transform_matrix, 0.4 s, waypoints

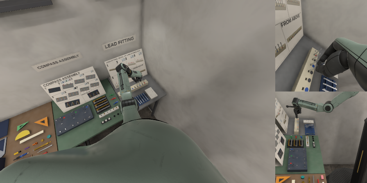R 722 181 918, -1 -10 -100, 63 -78 7, 0, tips 20 46 148, 23 65 150, 8 54 76, -13 52 67. Base. Head 14 56. Camera 99 17 1689, 54 14 -83, 25 -97 0
matrix: 0.780 0.625 -0.015 0.722 0.621 -0.778 -0.096 0.181 -0.072 0.066 -0.995 0.918; gripper: 0.000; thumb: 0.020 0.046 0.148; index: 0.023 0.065 0.150; middle: 0.008 0.054 0.076; ring: -0.013 0.052 0.067
base: 0.000 0.000 0.000
head: 0.250 0.980

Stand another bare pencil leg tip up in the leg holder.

matrix: 0.780 0.625 -0.014 0.722 0.621 -0.778 -0.096 0.181 -0.071 0.067 -0.995 0.911; thumb: 0.022 0.055 0.145; index: 0.024 0.056 0.147
